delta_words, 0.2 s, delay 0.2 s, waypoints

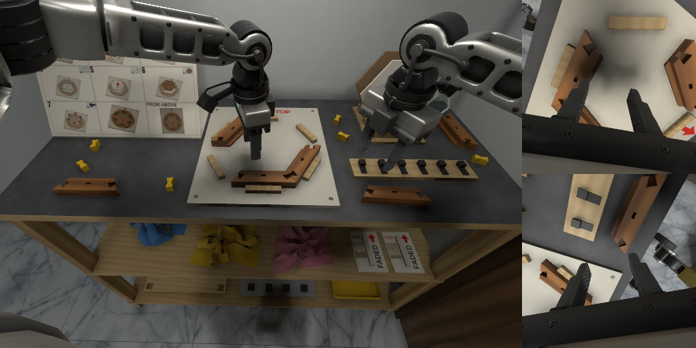R 228 333 348, 0 100 0, 53 1 -85, 52. L -20 361 409, 0 100 0, -28 0 96, 52. Base. Camera 444, 0 75 67, 100 0 0

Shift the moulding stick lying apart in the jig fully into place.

R left 1 up 1 L left 25 away 53 ccw 17
